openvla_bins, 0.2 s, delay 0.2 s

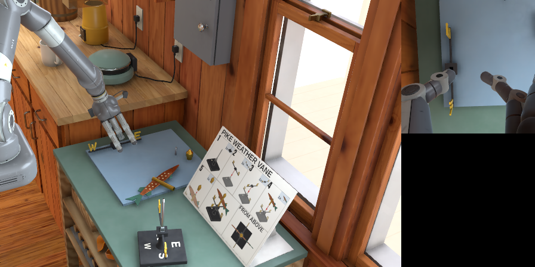R -333 -8 2044, 25 72 65, 45 51 -73, 46, tips 0 -36 175, 30 122 159, 0 34 178, -30 125 157. Base. Camera 1979, 7 -84 -54

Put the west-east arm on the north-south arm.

124 134 141 128 127 127 77 128 128 128 128 128 128 128 128 128 128 128 128 128 128 128
